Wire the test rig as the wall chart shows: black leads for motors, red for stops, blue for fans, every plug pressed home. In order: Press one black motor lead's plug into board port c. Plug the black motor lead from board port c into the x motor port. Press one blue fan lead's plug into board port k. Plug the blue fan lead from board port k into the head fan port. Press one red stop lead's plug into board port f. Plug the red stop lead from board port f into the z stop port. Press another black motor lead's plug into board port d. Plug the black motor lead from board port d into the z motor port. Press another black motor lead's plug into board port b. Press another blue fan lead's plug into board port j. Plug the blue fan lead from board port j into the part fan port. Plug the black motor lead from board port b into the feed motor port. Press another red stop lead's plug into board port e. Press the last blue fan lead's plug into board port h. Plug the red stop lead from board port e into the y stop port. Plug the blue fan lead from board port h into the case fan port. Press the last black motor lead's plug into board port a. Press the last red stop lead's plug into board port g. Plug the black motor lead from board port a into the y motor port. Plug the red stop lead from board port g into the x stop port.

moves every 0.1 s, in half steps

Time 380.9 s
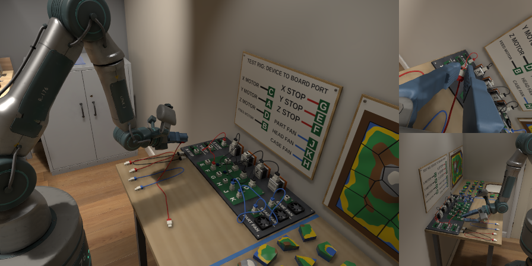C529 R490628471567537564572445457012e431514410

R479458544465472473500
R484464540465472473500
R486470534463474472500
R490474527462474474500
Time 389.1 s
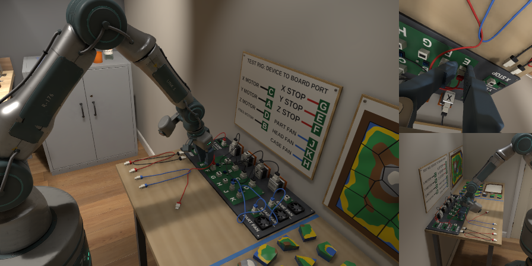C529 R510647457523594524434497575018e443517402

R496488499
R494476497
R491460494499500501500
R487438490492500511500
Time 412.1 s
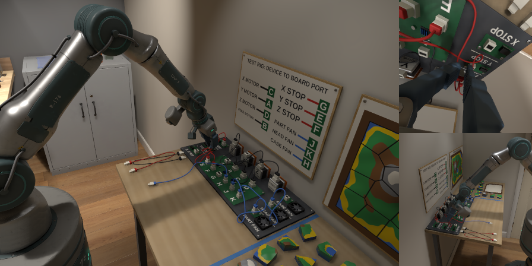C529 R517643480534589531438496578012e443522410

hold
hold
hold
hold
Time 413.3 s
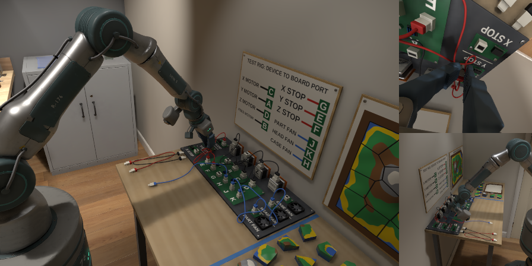C529 R514645484533590529438498578012e442524413

R488498514
hold
R499496494
hold
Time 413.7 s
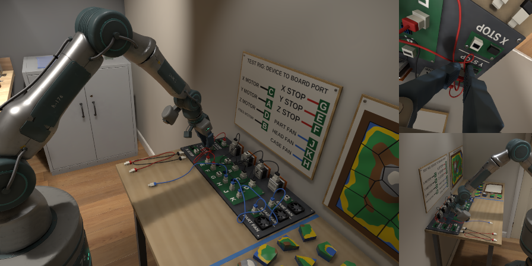C529 R514645484533590529438497578012e442524414

R500496494
R500496497
hold
hold
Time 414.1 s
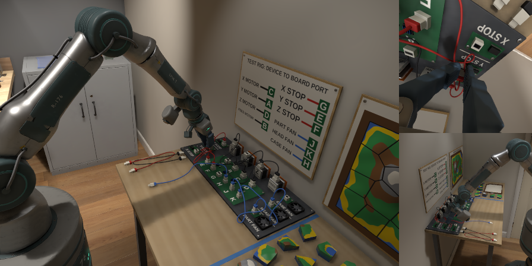C529 R514645484533590529438498578012e442524414

hold
hold
hold
hold
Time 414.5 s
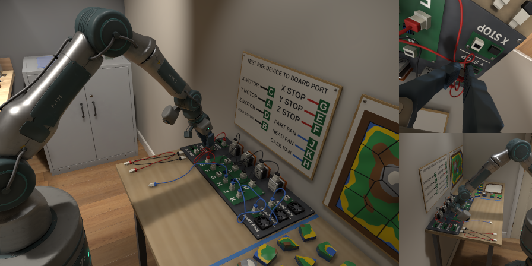C529 R514645484533590529438498578012e442524414

hold
hold
hold
hold
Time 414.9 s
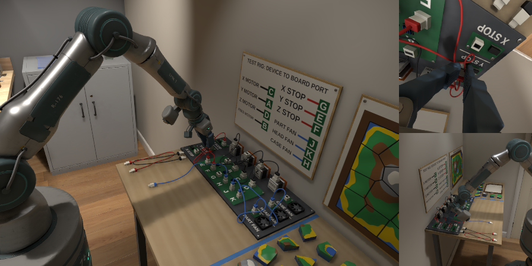C529 R514645484533590529438498578012e442524414

hold
hold
hold
hold
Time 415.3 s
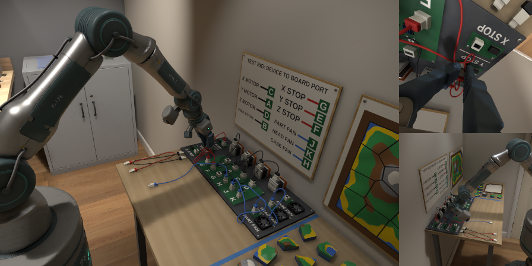C529 R514645484533590529438498578012e442524414

hold
hold
hold
hold
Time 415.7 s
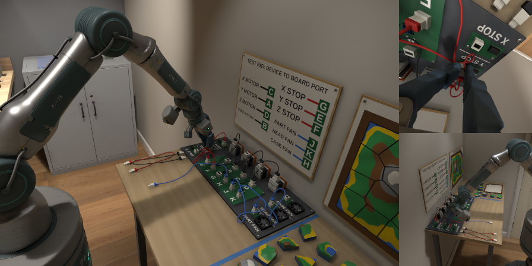C529 R514645484533590529438498578012e442524414

hold
hold
hold
hold
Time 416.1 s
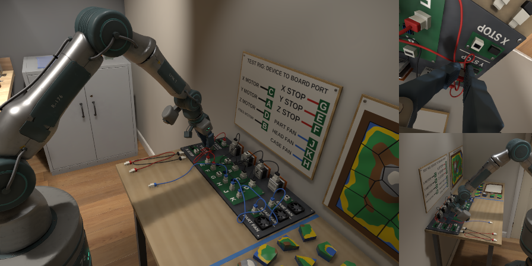C529 R514645484533590529438498578012e442524414

hold
hold
hold
hold
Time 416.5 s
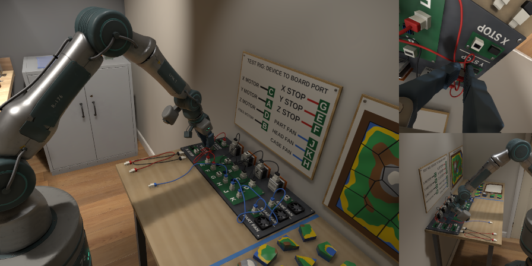C529 R514645484533590529438498578012e442524414

hold
hold
hold
R498500499504500495500
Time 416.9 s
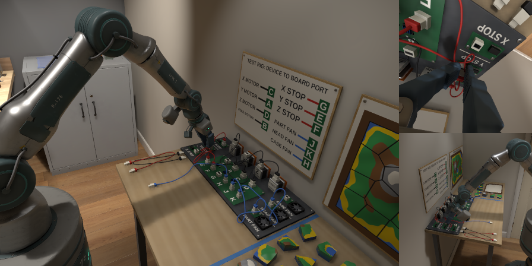C529 R514645484534589529438498578012e442524414

R498502499508500494500
R497500497507500495500
R498496499
R494496510
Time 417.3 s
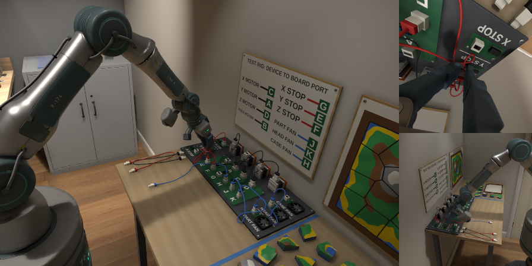C529 R514645484536587533438497578012e441523414

R489498519
R490498515
R495496503
R505494485
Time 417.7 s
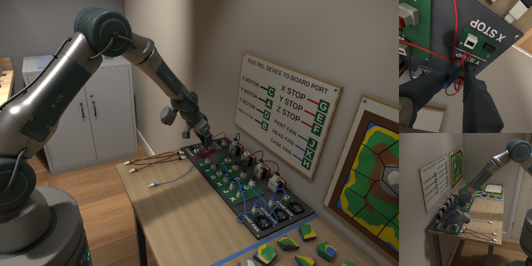C529 R512646487536587532438497578012e441524415

R508494475
R507496480
hold
hold
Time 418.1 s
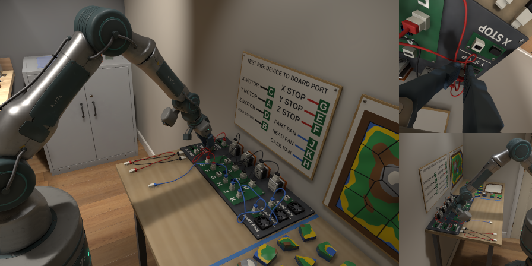C529 R514645484536587533438497578012e442523413

hold
hold
R497498497499500504500
R494498500499500507500
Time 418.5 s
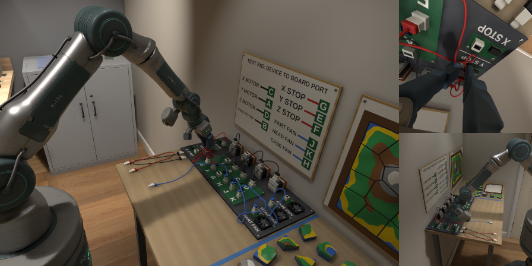C529 R514645484534588532438496578012e442524414

hold
R496496502
R491496508
R483496517
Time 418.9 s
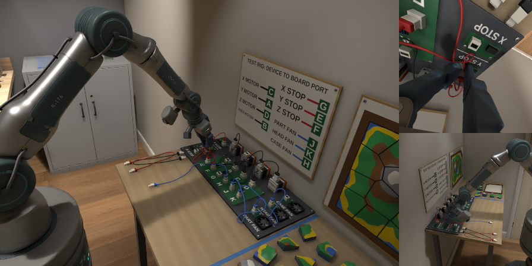C529 R513645486533589532438495578012e442524414

R480498522
R480498522
R488496513
R496496502
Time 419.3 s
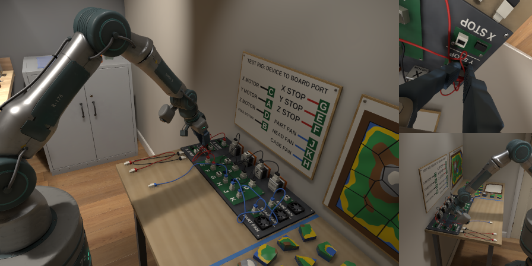C529 R510645490533589532438495578012e440524416

R505496488
R513496477
R517494472
R517496472
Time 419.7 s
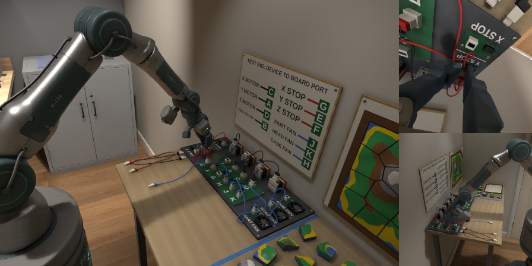C529 R513645486533589532438495578012e441524414

R510496482
hold
hold
hold
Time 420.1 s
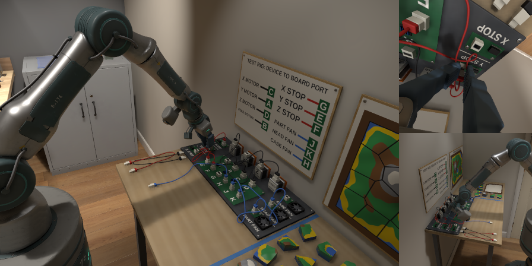C529 R514645484533589532438495578012e442524413

hold
R500498497499500501500
R500498497497502503500
hold
R499498499
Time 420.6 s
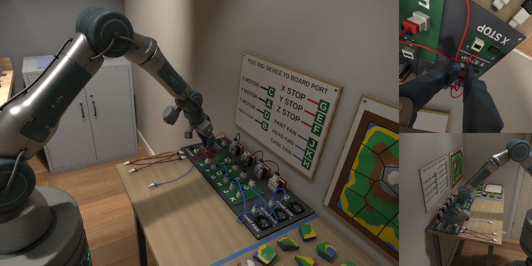C529 R514645484532590531439495579012e442524414

R498502499
R498504499
R498504499
R498506499
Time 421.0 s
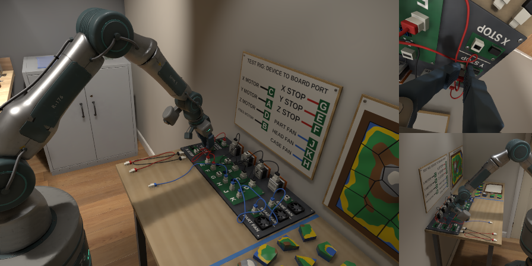C529 R514646484532589531439495579012e443525414

hold
hold
R498512499
R498518499499500504500
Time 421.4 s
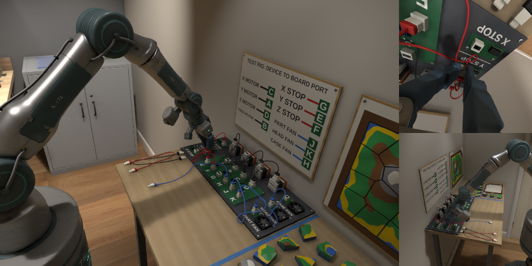C529 R514646484533589531438495579012e443525414

R500524497
R500528497496500505500
R500528497
hold
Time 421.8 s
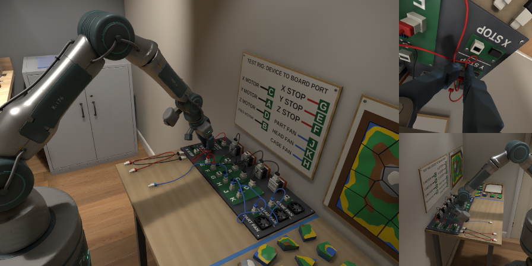C529 R514648484532590530439495579012e444526415

R500528497
hold
hold
R500512497
R498500496499500504500
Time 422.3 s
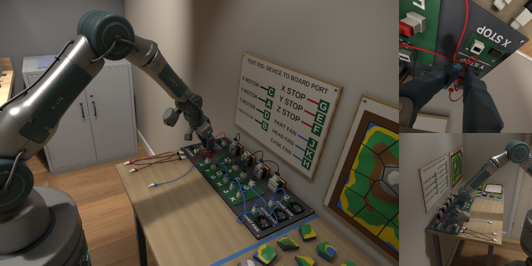C529 R514648484532590530439495579012e444526415

R498496496498500509500
R500496497499500513500
R500500497499500510500
R500506497499500504500
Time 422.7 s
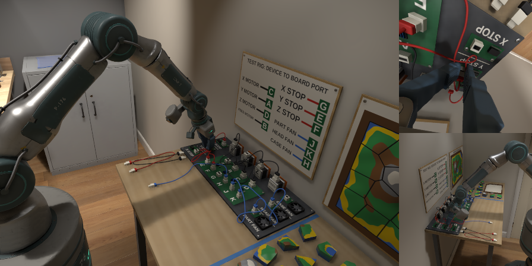C529 R514647484525592530439491579012e445527414

R500514497499500501500
R499522499497500503500
R499524499
R500526497
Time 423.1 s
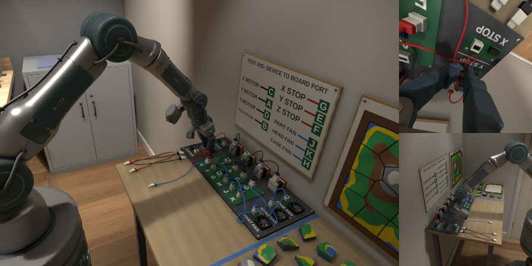C529 R514647484525592529439492579012e445527415

hold
R500526497497500506500
hold
hold
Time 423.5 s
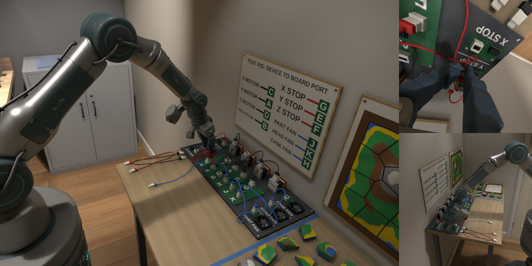C529 R514647484525592529439492579011e445527415

R500512497499500504500
R500498497
R500494497500500503500
R500494497500500500510
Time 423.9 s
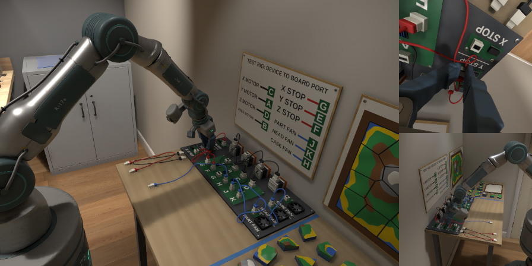C529 R514647484524593528439492579012e445527415

R500494497501500499506
hold
hold
hold
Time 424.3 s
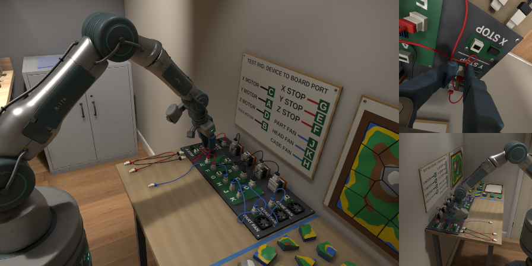C529 R514647484524593529439492578018e445527414

R499492499
R496488499
R494474497
R490458493499500501500
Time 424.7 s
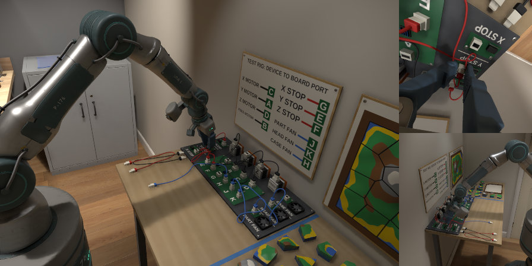C529 R513644484524593529439492579018e444526414

R486434486493500513500
R480416477486500528500
R475414469479500544500
R466422460472500555511
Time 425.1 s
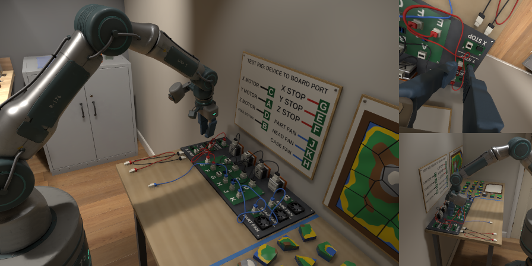C529 R509629479503598518441487580018e443522410

R457444450469500561500
R447466441468500562500
R436490425467500562500
R426508413466498563500
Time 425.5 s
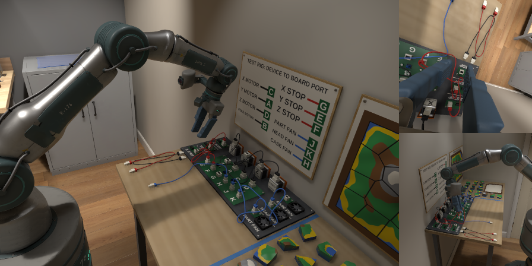C529 R498623467461592496449482584029e452531412

R419526401470498561500
R414536397472500557500
R413542394473500551500
R414544398477500545500
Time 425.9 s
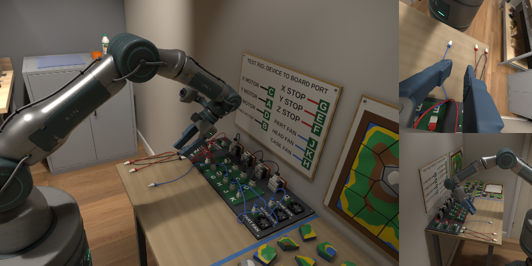C529 R481631446431569480456480587029e459538411

R421544406480500540500
R428544413481500536500
R440540427483500529500
R452536442487500524500
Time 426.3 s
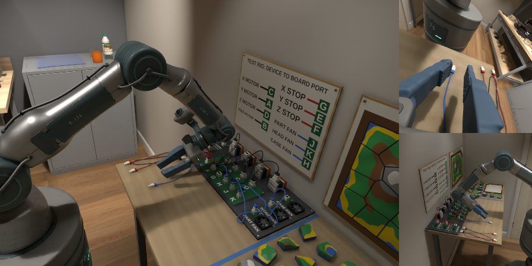C529 R468639430417548474461482590029e463542409

R468532460493498515500
R479526475
R489518487
R494510492
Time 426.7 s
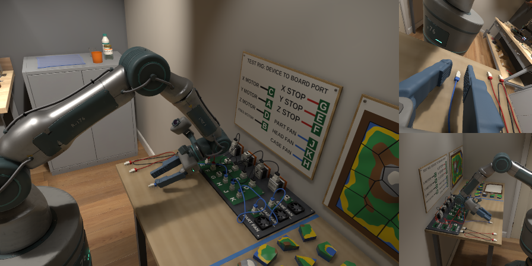C529 R464645426415544472461482590029e466545410

R497504497
hold
hold
R499498498
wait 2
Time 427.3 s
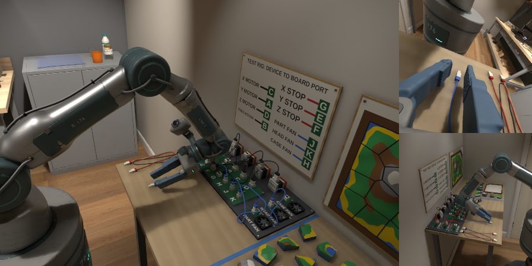C529 R464645426415544472461482590029e466546410

R498500500499500496487
R496506499494502490500
R496508499489502487500
R496510499490500489500
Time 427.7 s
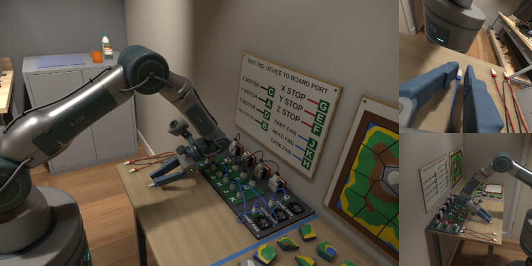C529 R464647426418548470461489591016e465545410

R494510498495500495500
R493510496
R494508494
R495506494
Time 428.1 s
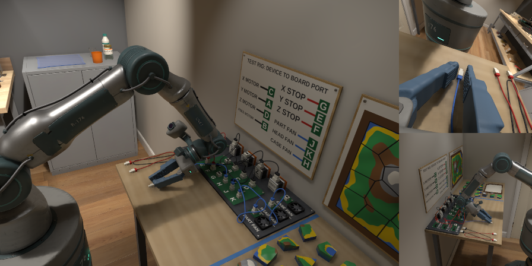C529 R463649426418549470460490591016e464545411

R495506496
R495506496
R495506496
R495504496
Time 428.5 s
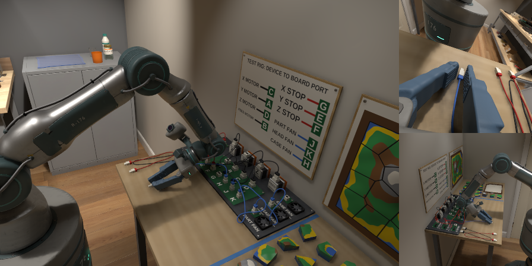C529 R462651425418549470460490591016e465546411

R495506494
R499498497
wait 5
R499498497500500500484
hold
hold
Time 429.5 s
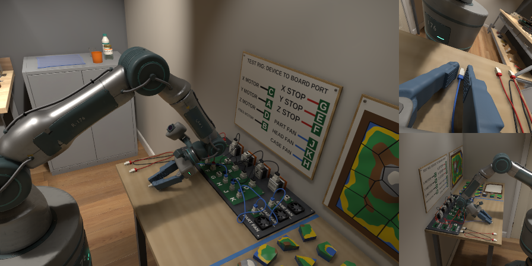C529 R463650425418549470461490591010e465546411

hold
hold
hold
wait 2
R496488499
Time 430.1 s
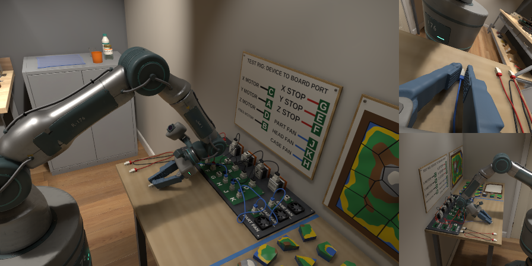C529 R463650425418549470461490591009e465546411

R498472499
R499446504501500496500
R501426509504498493500
R507404517509498484500
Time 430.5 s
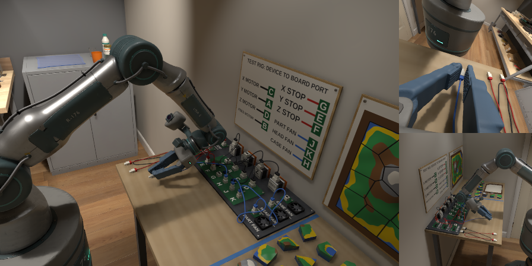C529 R463639427420552470459490591009e461539409

R518390522513498477500
R539388523518498470500
R561398520520498466500
R585416515521498462500
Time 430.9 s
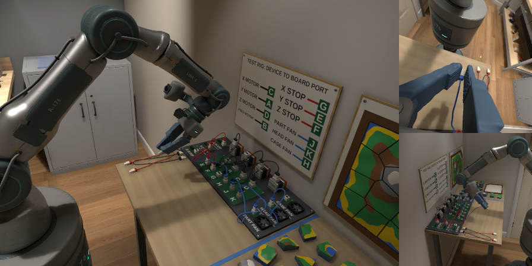C529 R473618432435572477456488589009e449522402

R603434507522498460500
R617454498523498460500
R623470491522498461500
R625486483520498461500
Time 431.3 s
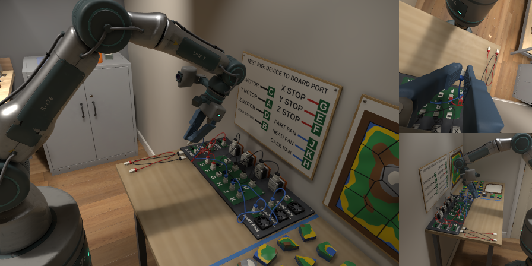C529 R498609432457590489451487586009e447517395

R627498479519498463500
R628506474519496463500
R627514469519496465500
R625520469519498465500
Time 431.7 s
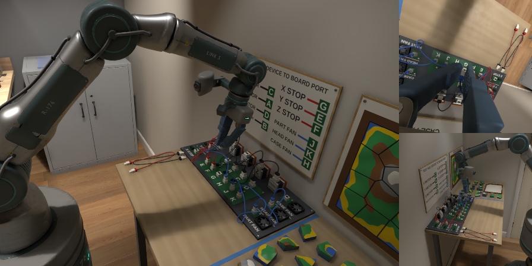C529 R524611427480598502446488583009e452519390

R623524466519500465500
R621530465519498465500
R620534463517498464500
R617542463519498463500
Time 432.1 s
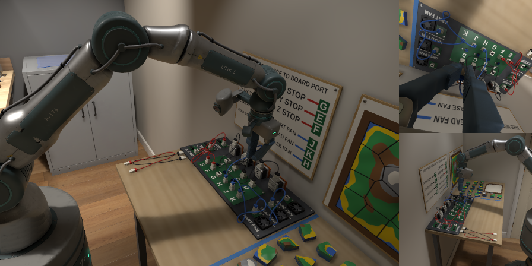C529 R549617420504599514442490581009e459523384

R613546462520498464500
R606556462520498463500
R597564466521500464500
R573570471517500469500
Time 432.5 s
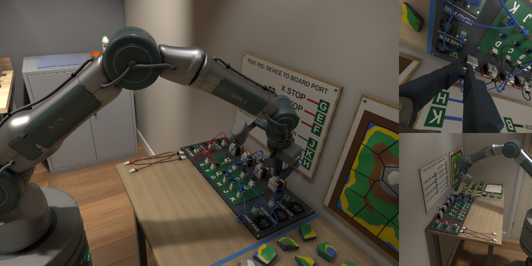C529 R571629413526592528439493579009e467529378

R549570480512500476500
R524560489
R508546497
R500530500
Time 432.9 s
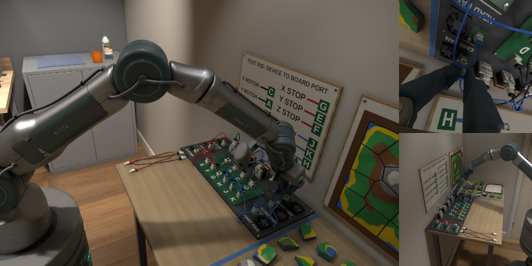C529 R576640411534589532438495579009e472535376

R497516500
R496510499
R496506499
R497504500
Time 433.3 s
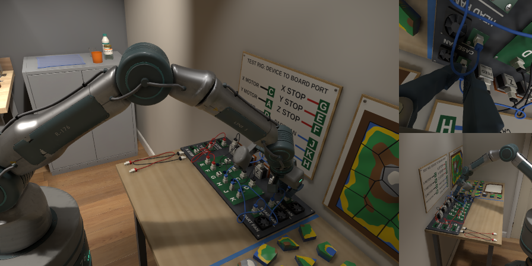C529 R576642411534589532438495579009e473536376

hold
hold
R498498499
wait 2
R497498497503496497500
R497500497505494494500
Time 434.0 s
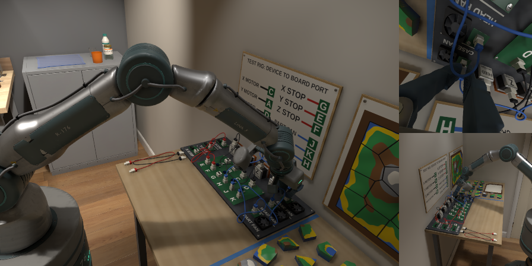C529 R576643411534589532438495578009e473537376

R499502499505492494500
R499504499505492494500
R499506499
R499506499
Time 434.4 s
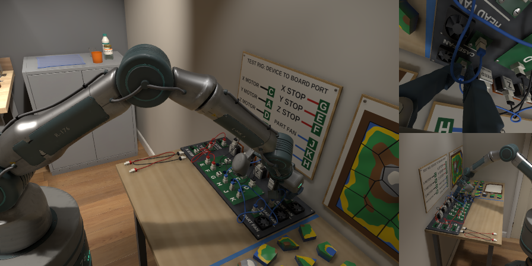C529 R576644411535586537434495575009e473537375

R497504500
R497504500
R497504500
R499504499
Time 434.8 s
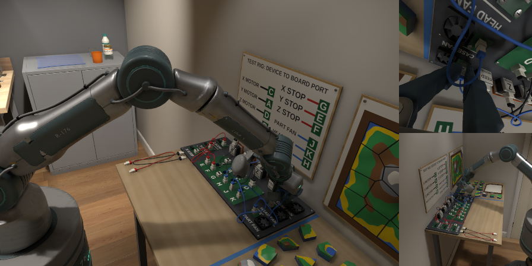C529 R576646411535586537434495575009e474538375

R499506499
R499506499
R499506499
hold
